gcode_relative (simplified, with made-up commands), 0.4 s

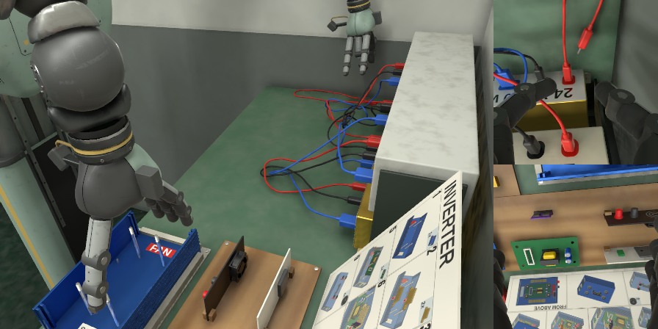R 474 -280 216, 0 0 -100, 0 100 0, 126, tips 0 -75 145, 23 74 147, 0 74 147, -23 74 147. L 589 607 144, 24 1 -97, 16 99 5, 34, tips 0 27 145, 23 -102 130, 0 -25 146, -23 -100 132. Base. Camera 759 -521 567, -38 73 -57, 91 42 -7

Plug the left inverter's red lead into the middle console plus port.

T1 G91 G1 X0.3 Y0.0 Z-0.2 A-0.1 B-0.1 C0.0 S126.1
T2 G91 G1 X5.5 Y7.6 Z-54.1 A0.0 B0.0 C0.0 S34.6
T2 M100 (ring) 0.0 -1.0 0.1
